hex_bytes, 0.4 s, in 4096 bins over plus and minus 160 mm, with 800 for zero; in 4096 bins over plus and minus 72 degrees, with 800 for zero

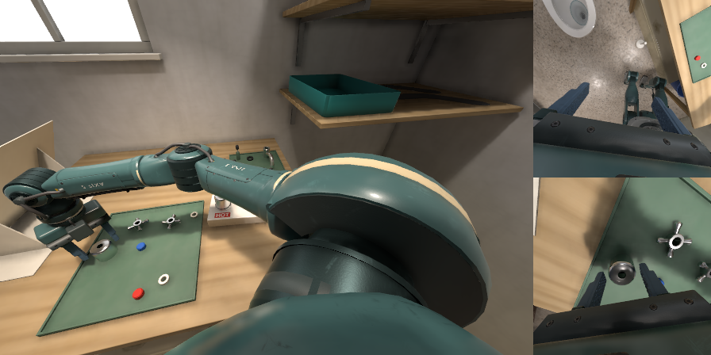R -449 437 265, 0 100 1, 61 0 80, 59. L -380 144 -194, 0 100 0, 49 0 87, 110. Base. Head -61 38. Camera 1306, 0 61 79, 100 0 0

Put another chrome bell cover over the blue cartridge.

80180589C800800800758800800800800800800000800800800800800
